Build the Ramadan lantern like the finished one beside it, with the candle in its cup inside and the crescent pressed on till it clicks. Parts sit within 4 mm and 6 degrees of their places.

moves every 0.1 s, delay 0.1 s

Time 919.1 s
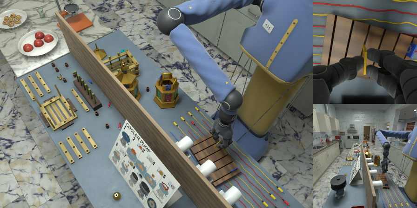C557 R574812402504600495568494427000t500489676i515510678m485511677e512684486

R464479543501477499500e476475550
R463478544501476500500e480475549
R463479544501475500500e483476549
R464478543501475500500e485474551
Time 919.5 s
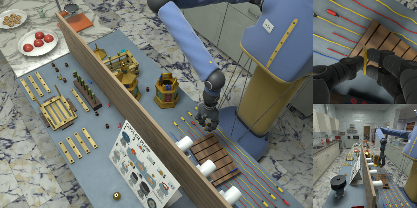C557 R560804419506600497587494452000t500489676i515510678m485511677e505675502

R464478543501474500500e488475551
R464479543501474500500e491477550
R463479543501474500500e493478550
R463478543502475500500i500491496e495479550
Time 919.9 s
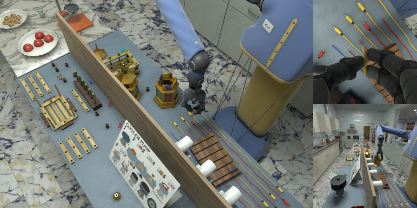C557 R542794441507600500600493493000t500489676i515510678m485511677e499661531

R464478543502476500500e498479548
R464478543501476500500e500480549
R464478543501477500500e502481549
R464480543501478500500e504483547
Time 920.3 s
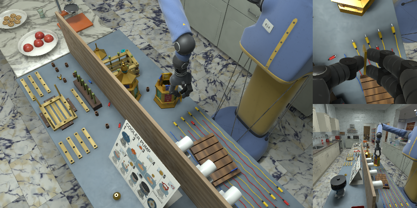C557 R528786458507600502597493525000t500489676i515510678m485511677e499654548

R463481544501480500500
R462484544501483501500
R463491543501487501500e505497543
R471505535501492501500e502504531
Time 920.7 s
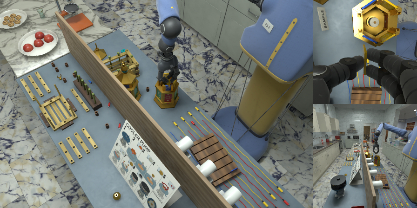C557 R512779478506600504586493551000t500489676i515510678m485511677e502648570

R480517524501495501500e498511518
R490520512e495516507
R498516503e494519502
R502508499e496513500
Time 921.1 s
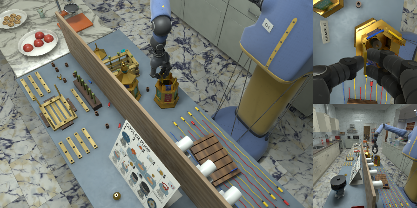C557 R504786487505600506583492556000t500489676i515510678m485511677e501654580

Re498507501
hold
hold
hold
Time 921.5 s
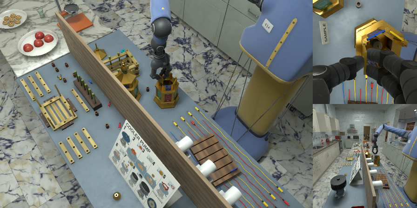C557 R504787488505600506583493556000t500489676i515510678m485511677e501655580

hold
R502499499
R503498499
hold
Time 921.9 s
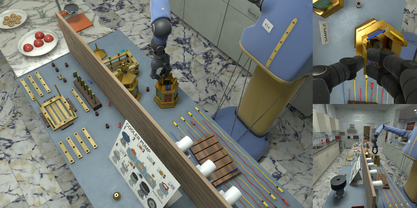C557 R505787487505600506583493556000t500489676i515510678m485511677e501655580

R502498499
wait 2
R502500500
R502501500499501500500
R502502500
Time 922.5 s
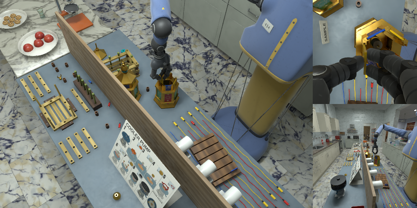C557 R505788487505600506583493556000t500489676i515510678m485511677e501655580

R502503500
R502503500
R502503500
R502503500
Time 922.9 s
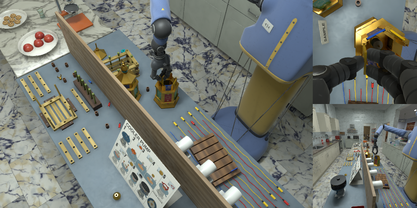C557 R505789487505600505583493555000t500489676i515510678m485511677e500656580

R501503500
hold
hold
R502499499
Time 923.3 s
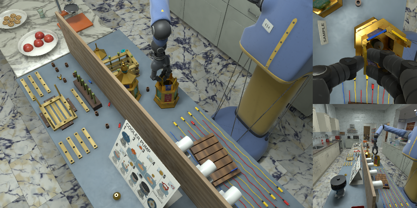C557 R505791487505600505583493555000t500489676i515510678m485511677e500657580

hold
hold
hold
R502502500
R502507500
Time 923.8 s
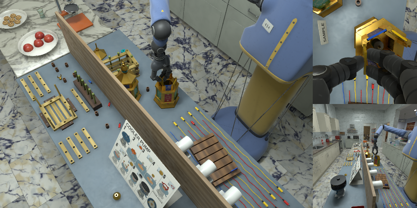C557 R505791487505600505583493555000t500489676i515510678m485511677e500658580

R501513500
R501516500t500508497i500494498m500494498
R502513500t500503499i500498499m500498499
R502508500t500499500i500501500m500501500e497513499
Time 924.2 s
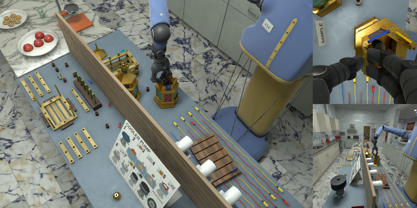C557 R505796487505600505583493555000t500489676i515510678m485511677e499661579

R502503500500500500500t500498500i500502500m500502500e498509502
Rt500497500i500503500m500503500e499506502
Rt500496500i500504500m500504500
R501499499t500495500i500505500m500505500
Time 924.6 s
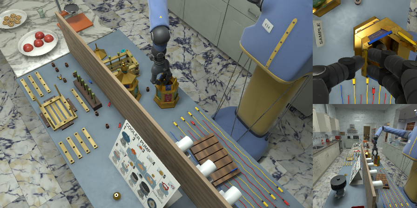C557 R505799487505600505583493555004t500487676i515513678m485514678e498664579

Rm500503500
R502497500t500496500i500504500m500503500
R502490500t500497500
R503483497
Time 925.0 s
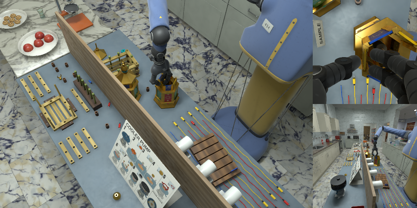C557 R505798487505600505583493555015t500481676i515518678m485518678e498663579

R512479487500502500500
R522480475500505500500
R531488462501510500500e497496464
R538499453501514500500e496501451
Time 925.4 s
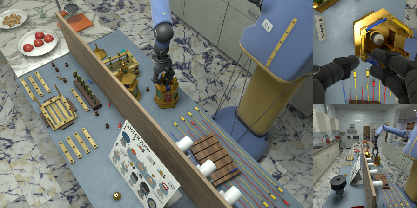C557 R511791480505600504586493550017t500479676i515519678m485519678e498660570

R542507450500517500500e496509449
R542511451499520500500e496517452
R541513453499522500500e498518451
R541514453499523500500e500519450
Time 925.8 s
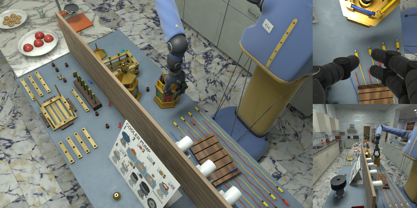C557 R526794461506600504595493529017t500479676i515519678m485519678e497662552

R542514452499524500500e502522450
R541514452499525500500e504523451
R541514452499525500500e507524450
R541514452499525500500e510524449
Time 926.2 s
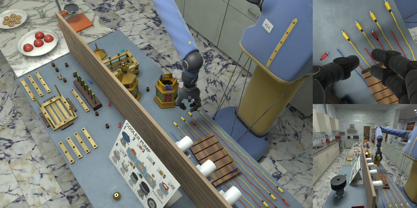C557 R542800440506600501600494494017t500479676i515519678m485519678e498670529

R541514452499526500500e513524449
R541514452499526500500
R541515452499525501500
R541515453500525501500e522526448
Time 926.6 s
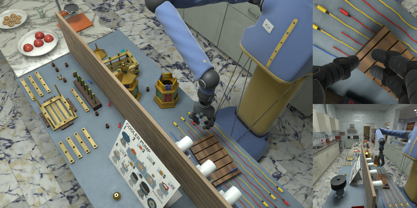C557 R559807418506600498590494457017t500479676i515519678m485519678e503680505

R541514452500524500500e524523451
R541514452499523500500e526524453
R541514453499521501500e531524452
R541514452499519501500e534524453
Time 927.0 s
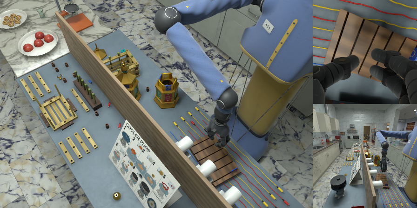C557 R578814394505600497565494425017t500479676i515519678m485519678e518692476

R541517453499516501500e536524454
R539515454499513501500e538522457
R533521461499509500500e534523465
R525525471499505500500
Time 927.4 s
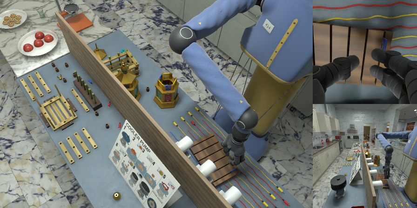C557 R595822374503600496547495412017t500479676i515519678m485519678e534703457

R513522485
R504519497
R499510501
hold
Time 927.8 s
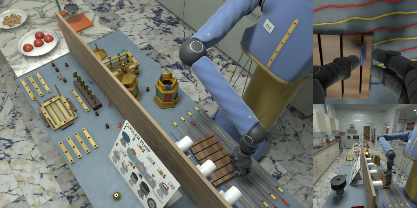C557 R600832368503600496544495410017t500479676i515519678m485519678e538709453

hold
hold
hold
hold
R500499501
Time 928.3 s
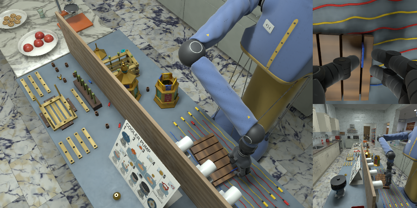C557 R600832368503600495544494411017t500479676i515519678m485519678e538709453

R499499502
hold
hold
hold
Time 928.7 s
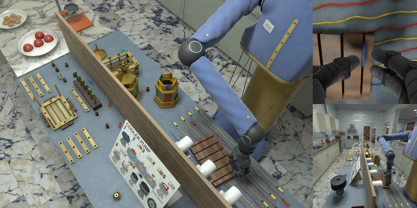C557 R599832368503600495544494411017t500479676i515519678m485519678e538709454

R501505500
R501512501
R501514501
R501512501
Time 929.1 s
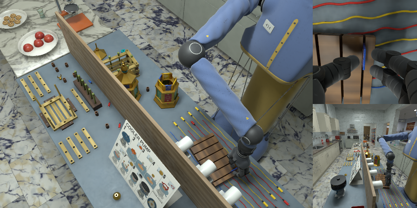C557 R599835368503600495545494411017t500479676i515519678m485519678e538710454

R501506500
R501501500
hold
R501499501t500504500i500496500m500497500
Rt500505500i500495500m500496500
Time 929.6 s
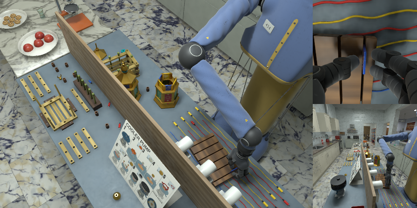C557 R599838368503600495544494411017t500479676i515519678m485519678e539713453

Rt500505500i500495500m500496500
Rt500505500i500495500m500496500
Rt500505500i500495500m500496500
Rt500505500i500495500m500496500
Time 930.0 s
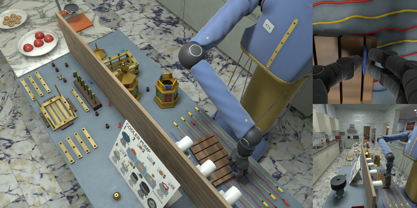C557 R599838368503600495544494411005t500486676i515513678m485514678e538713453

Rt500505500i500495500m500496500
Rt500499500i500500499m500495500
Rt500503498i500497498m500498499
Rt500508496i500494497m500496498
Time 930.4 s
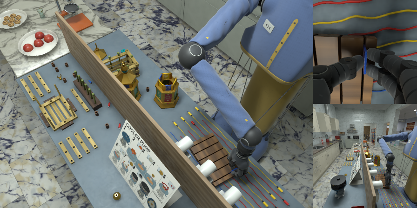C557 R599838368503600495544494411002t500487677i515511678m485511678e538713454

Rt500513495i500491497m500494497
Rt500512495i500491497m500493497
Rm500492497
hold
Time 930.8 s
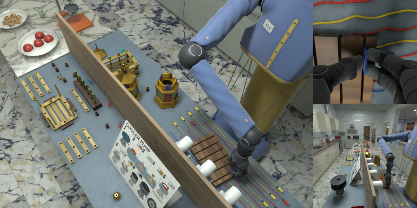C557 R599838368503600495544494411000t500489676i515511678m485511678e538713453

hold
R501496500
R501492500
R500486501e499490499
R500483501
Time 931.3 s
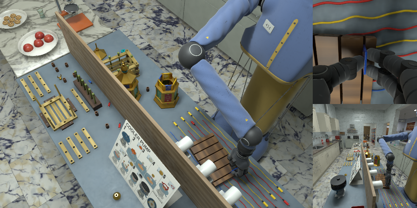C557 R599836368503600495544494411000t500489676i515511678m485511678e538711454

R501485500
R501489501
hold
hold
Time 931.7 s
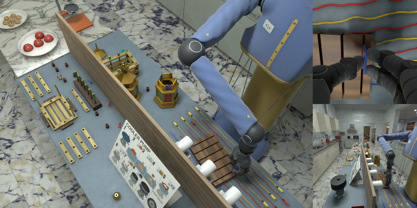C557 R599831368503600495544494411000t500489676i515511678m485511678e537708454

R501499500
hold
hold
hold
R500490501
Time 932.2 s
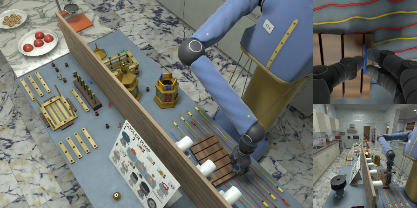C557 R599831368503600495544494411000t500489676i515511678m485511678e537708454

R498481504
R491475517500497500500
R483474532500494500500e473479525
R475474544500490500500e465475535
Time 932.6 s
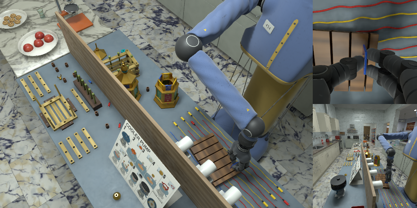C557 R596823373503600495547494412000t500489676i515511678m485511678e534703457

R470476551500486500500e462477543
R468478553501483499500e461478548
R469480554501480499500e465478549
R469478553501478500500e468476550
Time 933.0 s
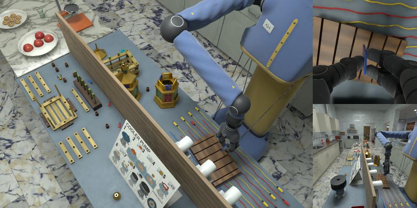C557 R582812398504600495568493427000t500489676i515511678m485511678e515690480

R470479553501477500500e470477553
R469479553501476499500e473476555
R469480553501475499500e476477556
R469479553501474500500e479476557
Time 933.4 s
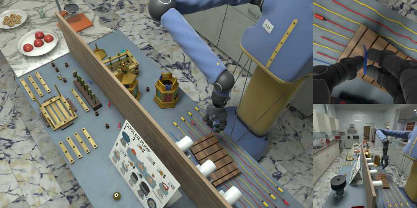C557 R571804418506600496587493451000t500489676i515511678m485511678e506682498

R470479553501474500500e483477557
R470479552501474500500e486478558
R469479553502474499500e488479561
R469479553502475499500e491480562
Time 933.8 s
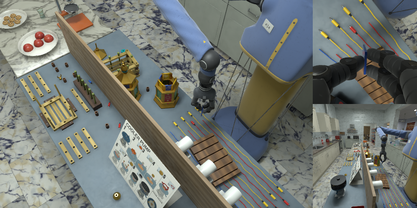C557 R557795442507600498599493488000t500489676i515511678m485511678e499671523

R469479553501475500500e495480562
R469479553501476500500e498482563
R469478552501477500500e501484564
R469479553501478500500e504486564
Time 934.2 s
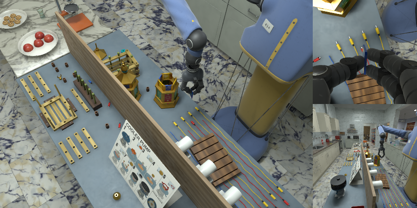C557 R544787465507600502597492524000t500489676i515511678m485511678e497662551

R469480553501480500500e506490566
R468484554501483500500e509494565
R470490553501486500500e510500564
R475503545501491501500e508508550
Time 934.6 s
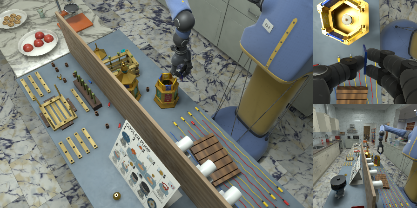C557 R529779491507600504585492552000t500489676i515511678m485511678e501658587

R481515534502495501500
R489520518
R497517504501499500500
R501509499
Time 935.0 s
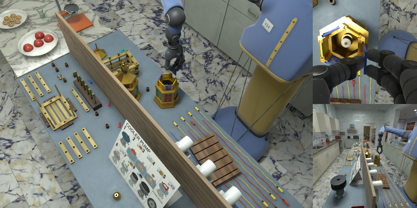C557 R523786501507600505583491555000t500489676i515511678m485511678e502662595

Rm500491496
R503499501500500501500
R502499501
hold
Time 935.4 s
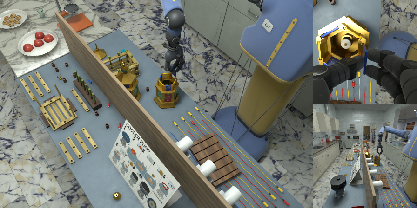C557 R524787501506600505583492556000t500489676i515511678m485511678e502664595

hold
hold
R503498498
hold
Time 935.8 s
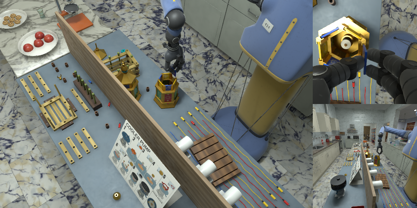C557 R523787501506600505583492556000t500489676i515511678m485511678e502664595

hold
hold
R501500500501500501500
R501500500501499501500
R501500500
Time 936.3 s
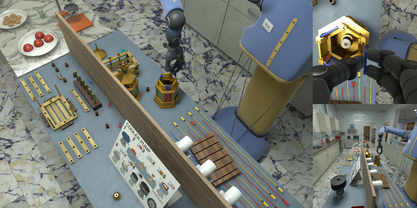C557 R524788501506600506583492556000t500489676i515511678m485511678e501663593

R501501500
R502501500
R502501500
R502502499
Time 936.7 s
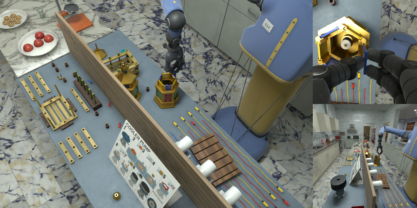C557 R524788501505600506582492556000t500489676i515511678m485511678e501664593

R501503499
R501503499
R502503500
hold
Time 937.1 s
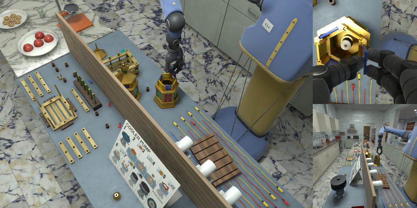C557 R524790500505600506582492556000t500489676i515511678m485511678e501665593

hold
hold
hold
R501503499
R501508499e499504498
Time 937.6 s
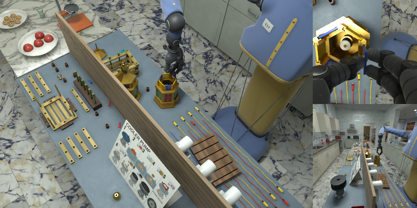C557 R524791501505600506582492556000t500489676i515511678m485511678e501665593

R501514500
R501516500t500508496i500493497m500494497
R502513500t500503499i500498499m500498499
R502508500t500499500i500501500m500501500
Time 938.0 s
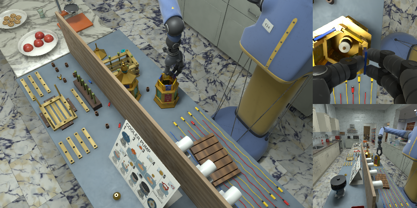C557 R524797501506600506582492556000t500489676i515511678m485511678e499669591

R502504500t500498500i500502500m500502500
Rt500497500i500503500m500503500
Rt500496500i500504500m500504500
Rt500494500i500505500m500505500
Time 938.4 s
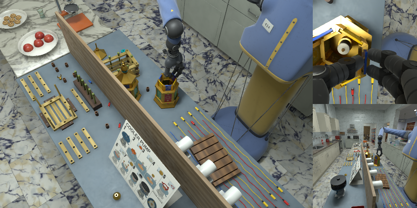C557 R524799501506600506582492556005t500486677i515514678m485514678e499670591

Rm500503500
Ri500502500
hold
hold
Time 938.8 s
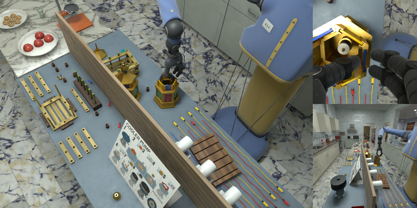C557 R524799501506600506582492556014t500481677i515518678m485517678e499670591

hold
hold
R501491500t500498500i500502500m500502500
R499483501t500492500i500508500m500508500
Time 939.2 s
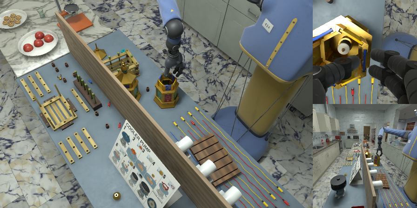C557 R524799501505600506582492556014t500481677i515518678m485517678e499670591

R490477507
R479477515e510489526
R465484525500501500500
R455494532500502501500
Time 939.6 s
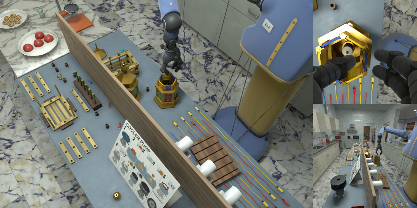C557 R517790505505600506582492556029t500473677i515525678m485525678e503665602

R450501535e512509538
R449504535501502501500e511507533
R450505534501502501500e509510527
R451506534500502501500e509511525
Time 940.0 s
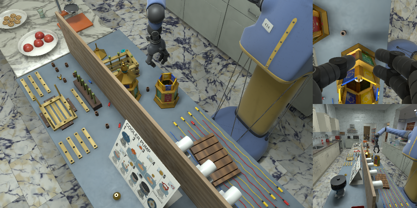C557 R495791521506600505584492554030t500473677i515526678m485525678e508669617

R451507535500502501500e508510521
R450507536500502502500e507511518
R450507536500502502500e505509513
R450507535500503501500e503509509
